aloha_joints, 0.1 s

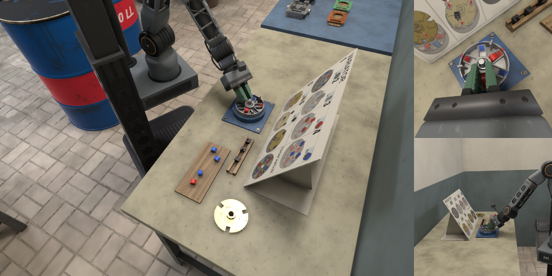R joints 64 10 135 53 -24 144, 198 -430 61, 2 -79 -61, -100 -3 0, 13. Torso joints 346. Base. Camera -248 -947 706, 28 54 -79, 85 -53 -5
[1.125, 0.176, 2.358, 0.928, -0.413, 2.521, 0.14, 0.346, 0.000, 0.000, 0.000]

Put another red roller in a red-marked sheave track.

[1.125, 0.177, 2.358, 0.928, -0.414, 2.522, 0.30, 0.346, 0.000, 0.000, 0.000]
